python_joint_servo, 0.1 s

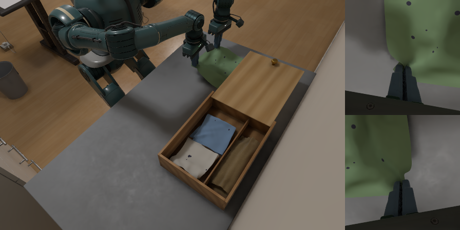R joints 105 2 -104 88 -74 73 81, 407 87 63, 0 7 -100, 4 -100 -7, 3. L joints 98 61 -98 113 -84 85 46, 415 256 54, -1 -7 -100, -10 -99 7, 3. Torso joints 259. Base. Camera 841 -560 739, -40 43 -80, 79 62 -6
right.servo_j([1.834, 0.026, -1.816, 1.536, -1.285, 1.278, 1.409])
right.gripper.move(0.003)
left.servo_j([1.713, 1.072, -1.717, 1.975, -1.464, 1.477, 0.796])
left.gripper.move(0.003)
torso.move(0.259)
base.move(0.000, 0.000, 0.000)

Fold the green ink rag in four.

right.servo_j([1.869, 0.063, -1.802, 1.627, -1.275, 1.288, 1.454])
right.gripper.move(0.004)
left.servo_j([1.736, 1.085, -1.701, 2.052, -1.450, 1.507, 0.871])
left.gripper.move(0.005)
